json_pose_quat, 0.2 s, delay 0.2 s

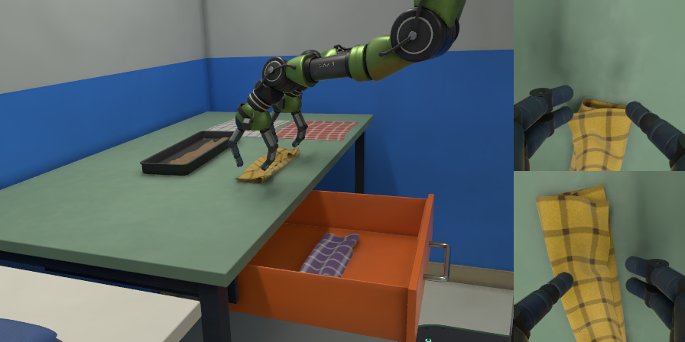R 586 -142 865, 6 -1 -100, -99 8 -7, 50, tips 0 -34 146, 12 33 147, -12 33 147. L 588 117 866, 7 1 -100, 99 9 7, 50, tips 0 34 145, 12 -33 146, -12 -33 147. Base. Camera 109 1250 1204, 37 -89 -28, -93 -37 -5
{"right": {"position": [0.586, -0.142, 0.865], "rotation": [0.019, -0.676, 0.736, -0.027], "gripper": 0.050, "thumb": [0.000, -0.034, 0.146], "index": [0.012, 0.033, 0.147], "middle": [-0.012, 0.033, 0.147]}, "left": {"position": [0.588, 0.117, 0.866], "rotation": [0.020, 0.674, 0.738, 0.027], "gripper": 0.050, "thumb": [0.000, 0.034, 0.145], "index": [0.012, -0.033, 0.146], "middle": [-0.012, -0.033, 0.147]}, "base": [0.000, 0.000, 0.000]}

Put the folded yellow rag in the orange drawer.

{"right": {"position": [0.586, -0.142, 0.864], "index": [0.012, 0.033, 0.146]}, "left": {"rotation": [0.021, 0.674, 0.738, 0.026]}, "base": [0.005, -0.055, 0.000]}
